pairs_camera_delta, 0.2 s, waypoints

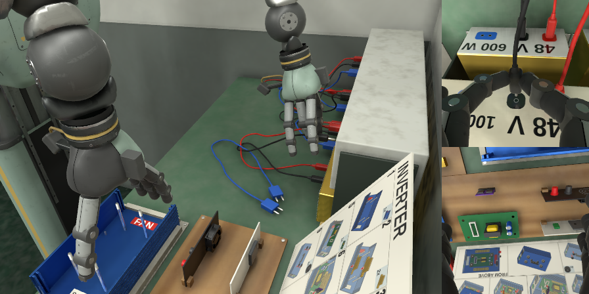R -133 106 483, 7 82 57, 42 -54 73, 126, tips 0 -75 145, 23 74 147, 0 74 147, -23 74 147. L 200 -33 745, 33 88 33, 51 -47 72, 7, tips 0 13 144, 23 -77 145, 0 -12 146, -23 -79 145. Base. Camera 567, -7 -82 -57

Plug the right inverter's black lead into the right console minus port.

R: position x=+0 y=+0 z=+0 | L: position x=+10 y=+3 z=-5 grip=-7 thumb thumb_x=+0 thumb_y=-31 thumb_z=-19 index index_x=+0 index_y=+0 index_z=+0 middle middle_x=+0 middle_y=+45 middle_z=-36 ring ring_x=+0 ring_y=+0 ring_z=+0 | base forward=+0 left=+0 turn_left=+0.0
